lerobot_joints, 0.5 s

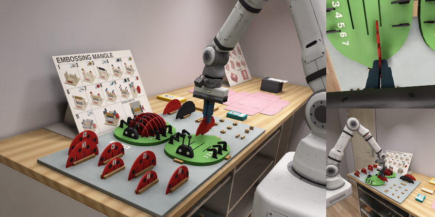R joints 25 27 119 0 34 65, 470 -192 92, 0 -1 -100, 100 1 0, 2. Torso joints 540. Base. Camera -6 884 459, 50 -82 -28, -83 -54 10
{"j1.pos": 25.0, "j2.pos": 26.6, "j3.pos": 119.2, "j4.pos": -0.4, "j5.pos": 33.9, "j6.pos": 64.6, "grip.pos": 2, "t1.pos": 539.8, "forward.pos": 0.0, "left.pos": 0.0, "turn_left.pos": 0.0}

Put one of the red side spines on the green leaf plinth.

{"j1.pos": 16.9, "j2.pos": 20.3, "j3.pos": 132.4, "j4.pos": 0.0, "j5.pos": 27.4, "j6.pos": 72.5, "grip.pos": 0, "t1.pos": 539.8, "forward.pos": -0.2, "left.pos": 0.0, "turn_left.pos": 0.0}
